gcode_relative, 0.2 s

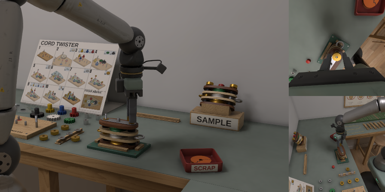R 400 -167 107, 0 0 -100, -81 -59 0, 35. Camera -512 -651 435, 87 42 -25, 44 -90 1

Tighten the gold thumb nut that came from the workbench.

G91 G1 X0.0 Y0.0 Z0.0 A0.0 B0.0 C1.5 S34.8
